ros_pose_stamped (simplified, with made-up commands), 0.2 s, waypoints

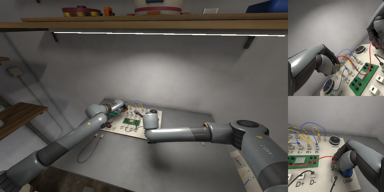R 563 -22 925, 17 32 -93, 77 -63 -7, 0, tips 16 39 124, 24 55 125, 6 45 122, -14 43 56. L 638 137 984, 41 -29 -86, -68 53 -50, 0, tips 16 -40 123, 24 -55 125, 6 -45 122, -14 -43 56. Base. Head 0 36. Camera 138 0 1469, 81 0 -59, 0 -100 0
right_pose: {position: {x: 0.5630, y: -0.0220, z: 0.9245}, orientation: {x: -0.891, y: -0.415, z: -0.150, w: 0.111}}
right_gripper: {position: 0.0000}
right_thumb: {thumb_x: 0.0163, thumb_y: 0.0392, thumb_z: 0.1236}
right_index: {index_x: 0.0242, index_y: 0.0547, index_z: 0.1247}
right_middle: {middle_x: 0.0056, middle_y: 0.0447, middle_z: 0.1216}
right_ring: {ring_x: -0.0136, ring_y: 0.0431, ring_z: 0.0562}
left_pose: {position: {x: 0.6380, y: 0.1375, z: 0.9841}, orientation: {x: -0.427, y: 0.865, z: -0.230, w: 0.124}}
left_gripper: {position: 0.0000}
left_thumb: {thumb_x: 0.0162, thumb_y: -0.0397, thumb_z: 0.1227}
left_index: {index_x: 0.0242, index_y: -0.0551, index_z: 0.1249}
left_middle: {middle_x: 0.0056, middle_y: -0.0448, middle_z: 0.1223}
left_ring: {ring_x: -0.0136, ring_y: -0.0431, ring_z: 0.0559}
base: {forward: 0.0000, left: 0.0000, turn_left: 0.000}
head: {pan: 0.002, tilt: 0.629}

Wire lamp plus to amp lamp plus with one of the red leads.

right_pose: {position: {x: 0.5645, y: -0.0233, z: 0.9196}, orientation: {x: -0.892, y: -0.411, z: -0.152, w: 0.110}}
right_gripper: {position: 0.0010}
right_thumb: {thumb_x: 0.0217, thumb_y: 0.0626, thumb_z: 0.1143}
right_index: {index_x: 0.0222, index_y: 0.0344, index_z: 0.1148}
right_middle: {middle_x: 0.0056, middle_y: 0.0386, middle_z: 0.1173}
right_ring: {ring_x: -0.0135, ring_y: 0.0432, ring_z: 0.0562}
left_pose: {position: {x: 0.6386, y: 0.1378, z: 0.9845}, orientation: {x: -0.424, y: 0.867, z: -0.234, w: 0.121}}
left_thumb: {thumb_x: 0.0204, thumb_y: -0.0628, thumb_z: 0.1115}
left_index: {index_x: 0.0222, index_y: -0.0365, index_z: 0.1161}
left_middle: {middle_x: 0.0056, middle_y: -0.0360, middle_z: 0.1165}
left_ring: {ring_x: -0.0135, ring_y: -0.0431, ring_z: 0.0558}
base: {forward: 0.0001, left: 0.0000, turn_left: 0.000}
